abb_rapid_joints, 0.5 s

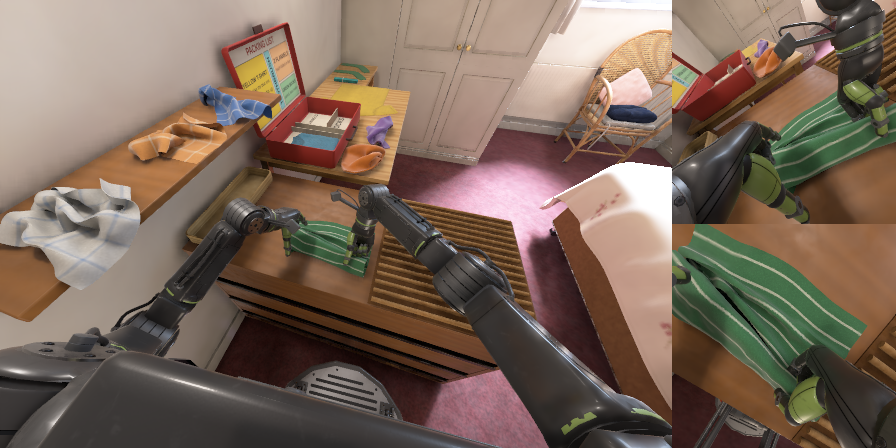R joints 58 -5 -61 43 63 -94 50, 444 57 716, -81 18 -56, 57 -2 -82, 0, tips 18 40 119, 18 55 121, 6 45 62, -10 43 56, -22 42 51. L joints 13 33 -15 115 33 -76 22, 470 216 770, 0 -14 -99, -99 14 -2, 72, tips 15 12 123, 15 -106 124, 6 -44 74, -10 -41 66, -22 -39 60. Torso joints 351. Base. Head 12 50. Camera 98 18 1315, 63 13 -77, 21 -98 0
T_ROB_R: MoveAbsJ [57.7,-5.1,-60.9,43.0,63.1,-93.7,49.8], vmax, fine, tool0;
T_ROB_R: g_MoveTo 0.0;
T_ROB_R: Set_thumb [17.9,39.6,119.3];
T_ROB_R: Set_index [17.8,55.1,120.8];
T_ROB_R: Set_middle [6.0,45.4,62.4];
T_ROB_R: Set_ring [-10.4,42.8,55.9];
T_ROB_R: Set_little [-21.8,41.5,51.0];
T_ROB_L: MoveAbsJ [13.3,33.4,-15.1,114.7,33.3,-75.9,21.8], vmax, fine, tool0;
T_ROB_L: g_MoveTo 72.1;
T_ROB_L: Set_thumb [15.0,12.3,123.0];
T_ROB_L: Set_index [15.0,-105.7,123.7];
T_ROB_L: Set_middle [6.4,-43.9,74.2];
T_ROB_L: Set_ring [-10.0,-40.6,65.9];
T_ROB_L: Set_little [-21.6,-39.0,59.8];
Set_torso [351.3];
Set_base [0.0,0.0,0.0];
Set_head [11.9,50.0];

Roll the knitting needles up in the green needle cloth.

T_ROB_R: MoveAbsJ [57.7,-5.2,-60.9,42.8,63.2,-93.7,49.7], vmax, fine, tool0;
T_ROB_R: Set_thumb [17.9,41.7,118.5];
T_ROB_R: Set_index [18.2,52.3,120.2];
T_ROB_R: Set_middle [6.0,45.4,62.5];
T_ROB_R: Set_ring [-10.7,43.2,55.6];
T_ROB_R: Set_little [-21.1,40.7,51.7];
T_ROB_L: MoveAbsJ [-0.1,33.8,-10.5,121.3,26.2,-58.2,20.9], vmax, fine, tool0;
T_ROB_L: g_MoveTo 72.4;
T_ROB_L: Set_thumb [15.1,12.4,123.0];
T_ROB_L: Set_index [14.9,-105.7,123.7];
T_ROB_L: Set_middle [6.4,-44.0,74.5];
T_ROB_L: Set_ring [-10.1,-40.5,66.0];
T_ROB_L: Set_little [-21.4,-39.0,59.9];
Set_base [0.1,0.0,0.0];
Set_head [11.8,50.0];
